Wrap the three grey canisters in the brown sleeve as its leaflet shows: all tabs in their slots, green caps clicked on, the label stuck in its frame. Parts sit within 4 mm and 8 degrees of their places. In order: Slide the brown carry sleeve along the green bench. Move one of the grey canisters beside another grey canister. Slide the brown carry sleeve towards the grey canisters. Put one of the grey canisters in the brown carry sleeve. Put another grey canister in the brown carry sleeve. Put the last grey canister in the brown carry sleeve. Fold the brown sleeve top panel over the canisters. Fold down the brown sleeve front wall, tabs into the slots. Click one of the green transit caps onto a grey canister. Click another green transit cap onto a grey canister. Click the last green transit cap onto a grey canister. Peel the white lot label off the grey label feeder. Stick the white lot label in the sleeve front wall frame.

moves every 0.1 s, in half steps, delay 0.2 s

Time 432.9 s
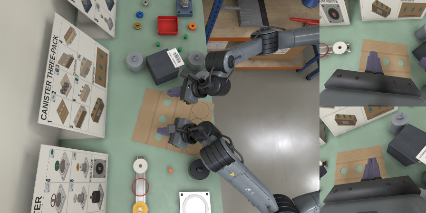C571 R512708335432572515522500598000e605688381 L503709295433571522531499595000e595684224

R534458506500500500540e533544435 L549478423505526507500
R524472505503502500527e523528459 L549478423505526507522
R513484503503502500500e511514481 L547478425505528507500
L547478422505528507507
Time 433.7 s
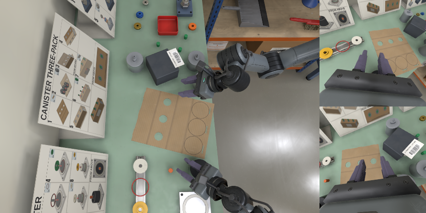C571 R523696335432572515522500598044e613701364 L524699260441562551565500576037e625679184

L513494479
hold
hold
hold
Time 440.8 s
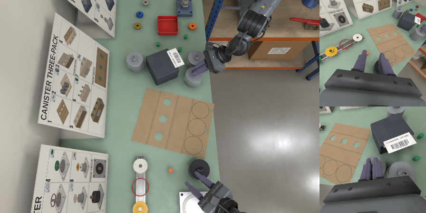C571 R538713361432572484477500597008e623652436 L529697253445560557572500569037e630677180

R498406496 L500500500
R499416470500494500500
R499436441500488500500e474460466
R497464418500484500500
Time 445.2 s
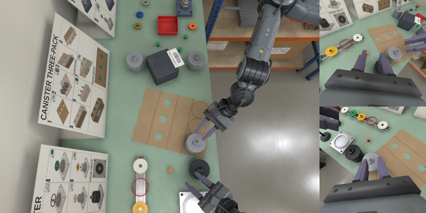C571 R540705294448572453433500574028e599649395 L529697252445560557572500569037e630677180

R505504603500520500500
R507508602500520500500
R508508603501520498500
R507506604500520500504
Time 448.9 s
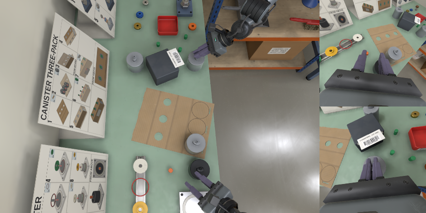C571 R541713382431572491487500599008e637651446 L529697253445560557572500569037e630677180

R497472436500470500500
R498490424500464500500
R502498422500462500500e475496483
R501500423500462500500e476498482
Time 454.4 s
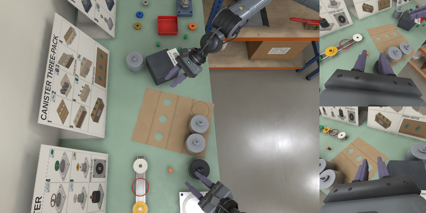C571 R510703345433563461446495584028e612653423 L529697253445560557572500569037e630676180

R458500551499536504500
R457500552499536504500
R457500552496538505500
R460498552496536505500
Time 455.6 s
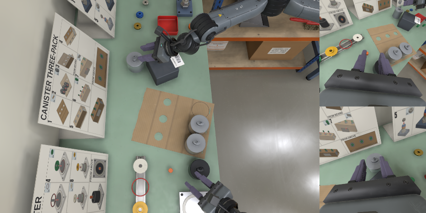C571 R480707378419556515518500598044e603658405 L529697253445560557572500570037e630676180

R500500500
hold
hold
hold
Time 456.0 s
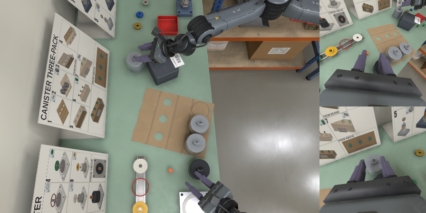C571 R479708379419556516519500598044e603659404 L529697253445560557572500569037e630676180

hold
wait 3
R483512504500500500487
R467524508500500500480
R466528505
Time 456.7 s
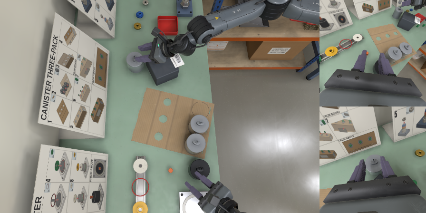C571 R478709379419556516519500598044e602659403 L529697253445560557572500569037e630676180

R476520503
R489512504
hold
hold
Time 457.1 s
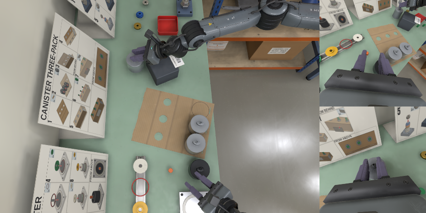C571 R472713380419556515518500598024e600661395 L529697252445560557572500570037e630676180

R500500500500500500476
hold
hold
hold
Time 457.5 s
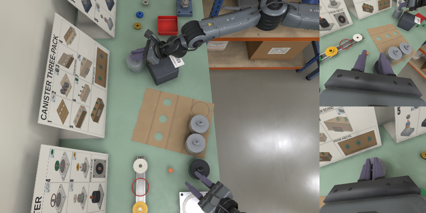C571 R472713380419556516518500598009e600661395 L529697253445560557572500569037e630676180

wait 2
R500468500
R500432500
R499404502
R503400497500498500500
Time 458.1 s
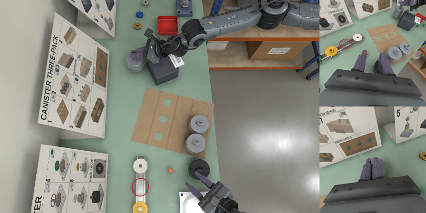C571 R473709380418556515518500598008e600660395 L529697252445560557572500569037e630676180

R523416480500486500500
R543446466500474500500
R558474458500468500500e529484576
R563492452498464499500e532490570
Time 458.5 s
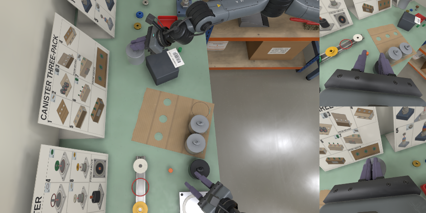C571 R476690377418556510511500599008e601651401 L529697252445560557572500569037e630676180

R565500448498462499500
R565502448500462500500
R566500449500462500500
R568502450500460500500
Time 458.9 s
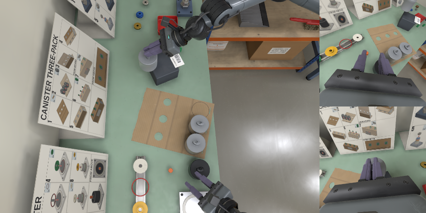C571 R491687365418556485482500598008e610649419 L529697253445560558572500569037e630677180

R566502449498460499500
R566502449498462499500
R567502447500462500500
R569502449500462500500
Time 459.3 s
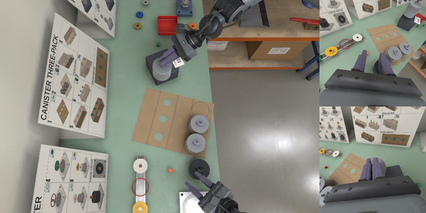C571 R504687355425556465458500591008e614649426 L529697253445560558572500569037e630677180

R570500450498462499500
R569500451498462499500
R569500451500462500500
R570500450499462502500e511498512
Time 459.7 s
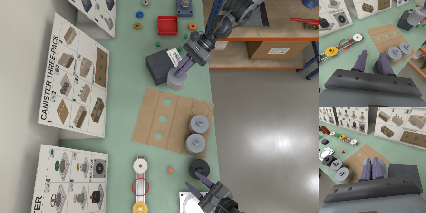C571 R521687343440556443432500573008e619650432 L529697253445560558572500569037e630677180

R571500453500462500500e506494511
R571500453500462500500e503496505
R571504453498462499500
R567510457498464499500
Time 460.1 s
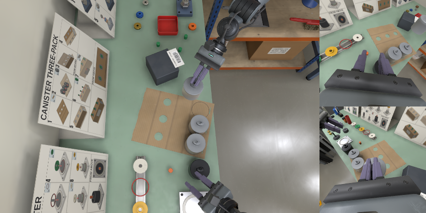C571 R535687334455556430416500554008e621650433 L529697253445560558572500569037e630676180

R549532468500474500500
R527558481500486500500
R511572491
R501572498500498500500
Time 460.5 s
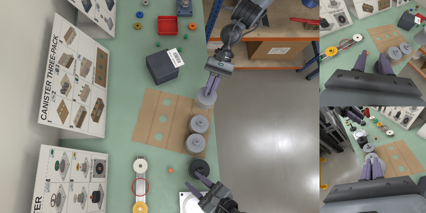C571 R547692326472556422406500534008e621651433 L529697253445560557572500569037e630677180

R499564502
R500552503
R502532501
hold
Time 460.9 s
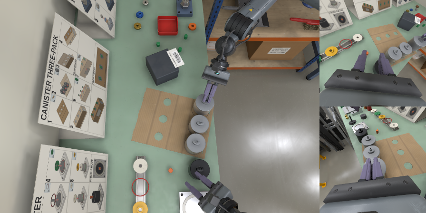C571 R548709325474556421405500532008e620660432 L529697253445560557572500569037e630677180

hold
hold
hold
hold
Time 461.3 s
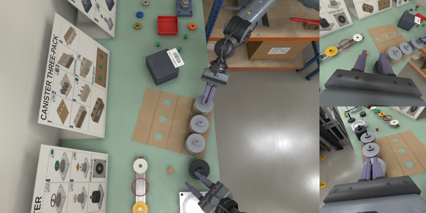C571 R548710325474556422405500532008e620660432 L529697253445560557572500569037e630677180

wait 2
R497506497
R495514493
R498516493
R501512496500500500520
hold
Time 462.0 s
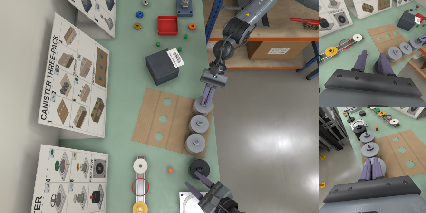C571 R547712324474556422405500532008e620661431 L529697253445560557572500569037e630677180

hold
hold
hold
hold
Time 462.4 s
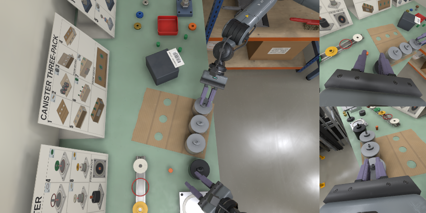C571 R547713324473556422405500532028e619662431 L529697253445560557572500569037e630677180

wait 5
R504474514
R505448528498502499507
R494446534494512498500
R482462530488524495513 L497502503500498500500
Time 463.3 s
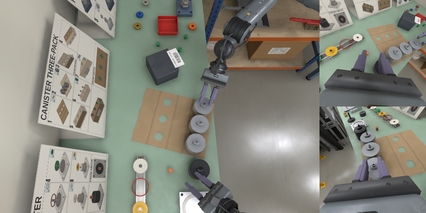C571 R548709326473556421405500532028e620661432 L529697252445560557572500569037e630677180

R473476522485528492500e520504517 L484514518497490495500
R470486516484530491513e511506509 L470528537494482489500
R464488517484530494500 L457538555492478485500
R466490518484530494507 L454544561489474482500
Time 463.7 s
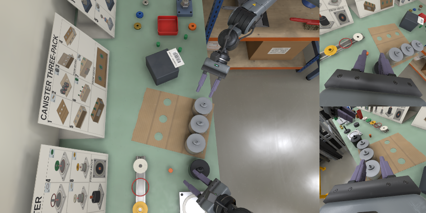C571 R543701332460550423414509550048e626660437 L526700257443564552567498574037e625679184

R467492516485530492500 L453544563487472481500
R467492516485530492507 L452544561487470481500
R467490516484530494500 L452544561489470482500
R469490518484530494506 L453546563489472482500
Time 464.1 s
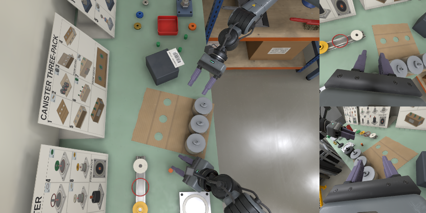C571 R536699335448544427426519565061e627662438 L517709269444574537553497585037e611682197

R470492519485530492500 L456546562489472482500
R469492518485530492508 L457540558489474482500
R469492518484530494500 L466532545491478486500
R469494518485532492506 L477522533495484490500
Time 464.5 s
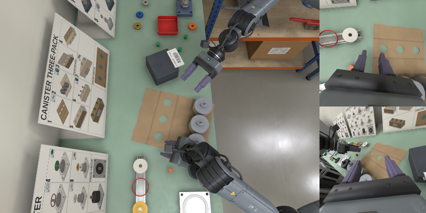C571 R529697339434539436444531577075e628665438 L507719282449584520533498594037e596681218

R470492516485532492500 L490514515497492495500
R470492516484530494507
R471494517484528494500
R473494519485528492503
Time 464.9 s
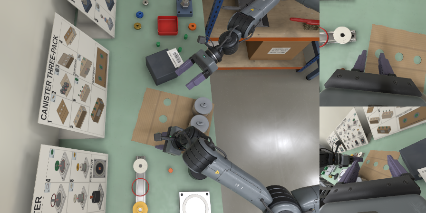C571 R521695344421536450468545583089e626668436 L502723288453588512524500597037e589677233

R476494516490524494500
R484496510490518494500
R493498505477516490500
R499500502459518483500
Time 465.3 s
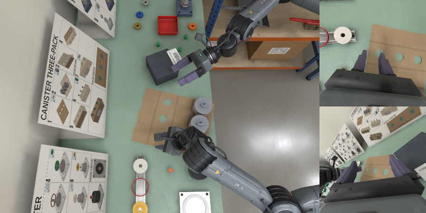C571 R517694347416536460483553583092e625670434 L502723288453587512524500597037e590677233

R500500500440526471500e503518497
R500500500424532465500
R498500499418534463500
R501500498415536460500
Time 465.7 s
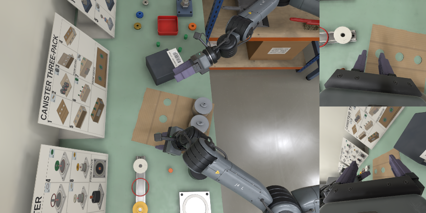C571 R516694347415536462512584552092e625675433 L502723288453587512524500597037e590677233

R500498500415536460500
R500500500417536462500
R500500500417536462500e506536487
R500500500417536462500
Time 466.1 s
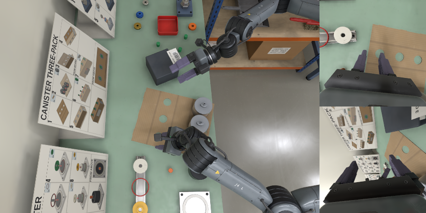C571 R516694347415536462541591494092e626681431 L502723288453587512524500597037e590677233

R500500500417534462500
R500500500415536463500
R500502500417536462500
R500500500417534462500
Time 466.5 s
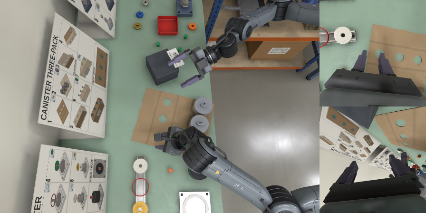C571 R516694347415536462552544427092e628692426 L502723288453587512524500597037e589677233

R500500500417536462500e508538470
R498500499417536462500
R498498499415536463500
R500502500420534464500
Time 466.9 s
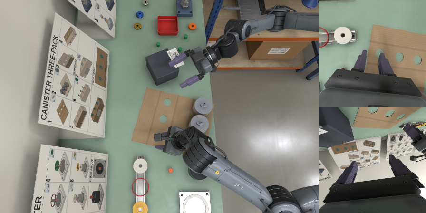C571 R516694347415536462535485408092e629699421 L502723288453587512524500597037e590677233

R500500500433528470500
R500502500449522476500
R500516500462516483500
R500534500474512488500
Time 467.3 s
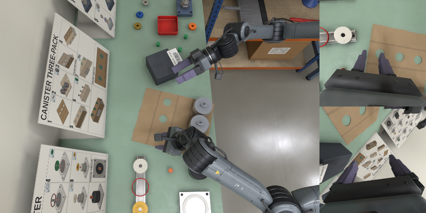C571 R516694347415535462504432427092e631708411 L502723288453587512524500597037e590677233

R500546500475510489500e521524489
R500550500472512486500e525526487
R500552500472512486500e524528481
R500548500471512488500e526526480
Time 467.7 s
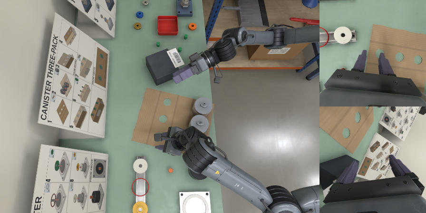C571 R516702347415536462490417445092e634714407 L502723288453587512524500597037e590677233

R500540500477510490500
R500530500484508494500
R500516500493504496500
hold
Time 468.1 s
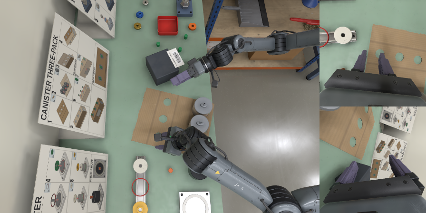C571 R516712347415536462479410463092e639719403 L502723288453587512524500597037e590677233

R500498500500500500500
hold
L497504500
L487518502
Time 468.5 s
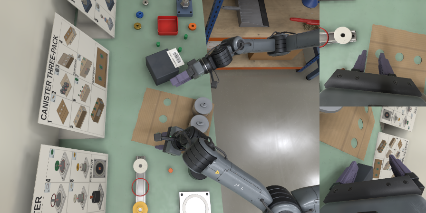C571 R516713347415536462477409465092e640720402 L502723288453587512524500597037e590677233

L476532506
L476538506500498500500
L482534505
L490528502
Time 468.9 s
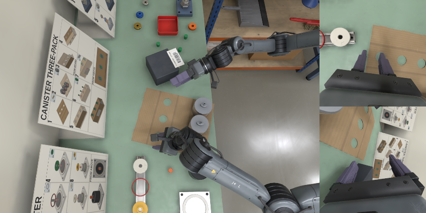C571 R516713347415536462477409465092e640720402 L498729289453588511524500597037e589677236

L496522502
L500514500
L500506500
hold
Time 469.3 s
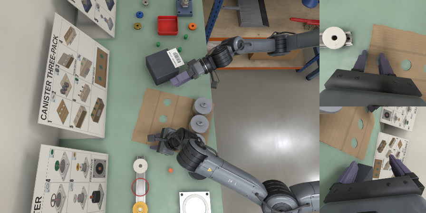C571 R516713347415536462477409465092e640720402 L497733289453588511523500597037e589679237

L500502500500500500463
hold
hold
hold
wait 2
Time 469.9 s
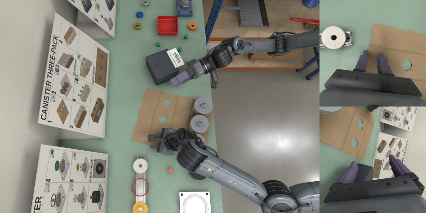C571 R516713347415536462477409465092e640720402 L497733289453587511523500597026e589679237

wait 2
L500494500502500507500
L501488498502500513500
L501484498504500514500
L501482498504500514500
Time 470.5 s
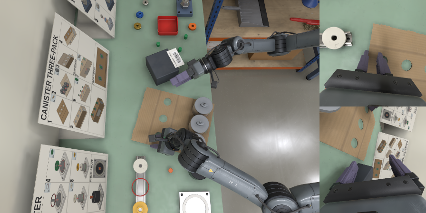C571 R516713347415536462477409465092e640720402 L497733289450586512523500597026e590680235

L503482500504502514500
L503482500504502514500
L503484500504502514500
L504484498504500514500
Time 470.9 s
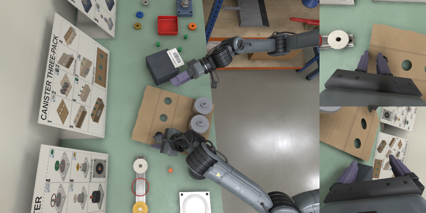C571 R516713347415536462477409465092e640720402 L497729289441579514523500597026e593683228

L504484498504500514500
L503484500504502514500
L504484498502502515500
L506484500502502515500
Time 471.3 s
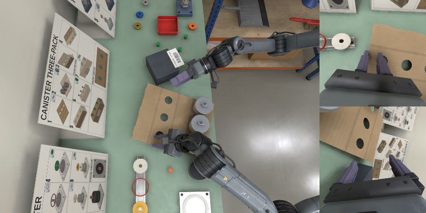C571 R516713347415536462477409465092e640720402 L498725289432571516523500597026e597685221

L507486498504500514500
L507486498504500514500
L507486498504502514500
L508486499504502514500
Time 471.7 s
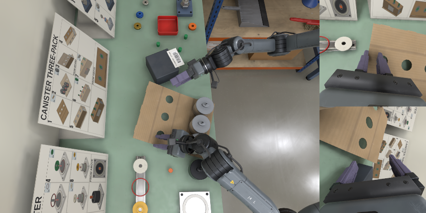C571 R516713347415536462477409465092e640720402 L500722288424563518523500597026e600687215

L508486499504502514500
L507488498502500513500
L504494498501500508500
L502496501
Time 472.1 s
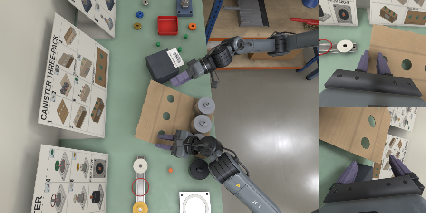C571 R516713347415536462477409465092e640720402 L501719288419555520524500597026e603687211

hold
hold
L500500500
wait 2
R479504490
R460506481
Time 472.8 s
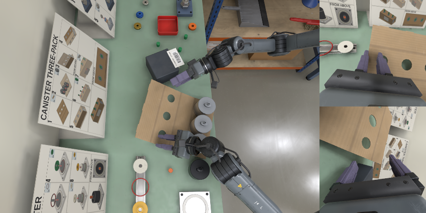C571 R516713347415536462477409465092e640720402 L501719288418553520524500597026e604687209

R450504478
R452506479
R459506480
R466504484
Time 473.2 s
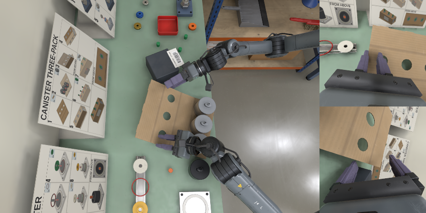C571 R509714344415536462477409465092e635718398 L501719288418553520524500597026e604687209

R481502491
R494502498
hold
hold
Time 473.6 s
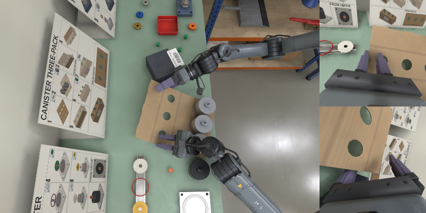C571 R502715341415536462477409465092e629715394 L501719288418553520524500597026e604687209

L500500500500500500510
L500500500502500501509
hold
hold
hold
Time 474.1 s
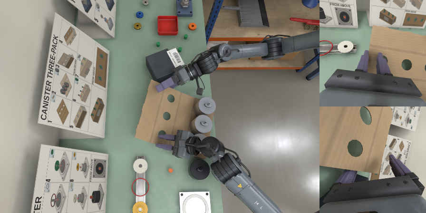C571 R502715341415536462477409465092e629715394 L501719288417553520523500597026e604687209

hold
L503496500
L517474496
L532452494500502497492
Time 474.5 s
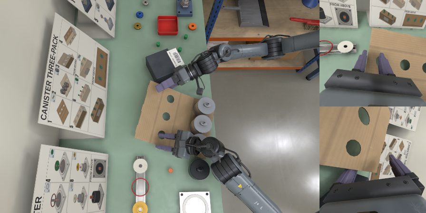C571 R502715341415536462477409465092e629715394 L502718288417552520524500597035e604687209

L548452491497510495500
L560464492495520490490
L565484490493526486500
L565496493493530483492
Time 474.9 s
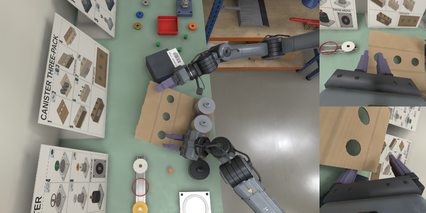C571 R502715341415536462477409465092e629715394 L511709287421556525531501595017e607684203

L563502494492532482500
L563504494493530483492
L556508493493526486500
L548512494495524488500
